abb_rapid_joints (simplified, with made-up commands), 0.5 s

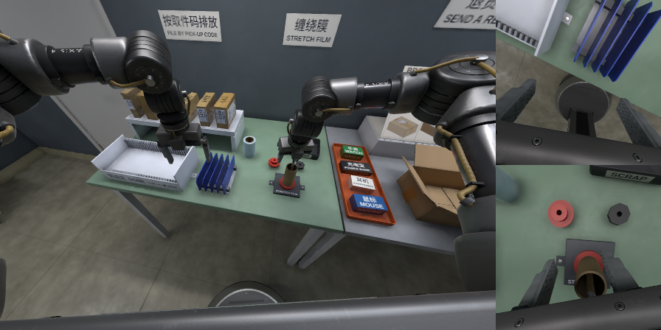R joints 104 26 -109 104 -71 -6 -15, 574 -183 132, 28 1 -96, 4 -100 0, 60. L joints 111 23 -100 103 -84 18 169, 513 168 212, 0 0 -100, 0 -100 0, 110. Torso joints 722. Base. Camera 129 -4 597, 67 -3 -74, -5 -100 0
T_ROB_R: MoveAbsJ [104.1,25.8,-108.8,104.1,-70.6,-6.2,-14.8], v10, fine, tool0;
T_ROB_R: g_MoveTo 59.5;
T_ROB_L: MoveAbsJ [110.6,23.5,-100.5,103.1,-83.7,18.0,168.9], v10, fine, tool0;
T_ROB_L: g_MoveTo 110.0;
Set_torso [722.4];
Set_base [0.0,0.0,0.0];

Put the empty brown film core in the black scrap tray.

T_ROB_R: MoveAbsJ [104.2,26.1,-113.9,113.6,-69.0,-15.3,0.4], v80, fine, tool0;
T_ROB_L: MoveAbsJ [110.6,23.4,-100.5,103.1,-83.7,17.9,169.0], v10, fine, tool0;
